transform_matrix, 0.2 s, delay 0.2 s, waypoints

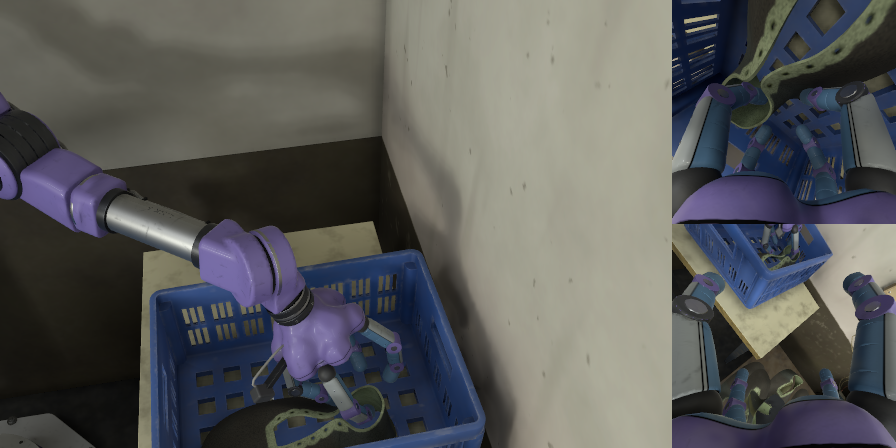R 692 -229 470, 47 71 -52, 80 -60 -9, 195, tips 0 -110 179, 109 0 179, 0 109 179, -109 0 179. L 854 202 329, 47 10 -87, -75 -47 -46, 66, tips 0 44 178, 43 0 179, 0 -42 178, -41 0 178. Camera 1040 -306 1203, -28 65 -71, 93 38 -2
right matrix: 0.375 0.797 0.473 0.692 0.369 -0.597 0.713 -0.229 0.851 -0.092 -0.518 0.470; gripper: 0.195; thumb: 0.000 -0.110 0.179; index: 0.109 0.000 0.179; middle: 0.000 0.109 0.179; ring: -0.109 0.000 0.179
left matrix: 0.457 -0.752 0.474 0.854 -0.877 -0.470 0.100 0.202 0.147 -0.462 -0.875 0.329; gripper: 0.066; thumb: 0.000 0.044 0.178; index: 0.043 0.000 0.179; middle: 0.000 -0.042 0.178; ring: -0.041 0.000 0.178

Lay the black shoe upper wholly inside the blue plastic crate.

left matrix: 0.457 -0.752 0.475 0.854 -0.878 -0.468 0.104 0.202 0.144 -0.464 -0.874 0.353; gripper: 0.078; thumb: 0.000 0.050 0.179; index: 0.047 0.000 0.180; middle: 0.000 -0.048 0.179; ring: -0.047 0.000 0.179
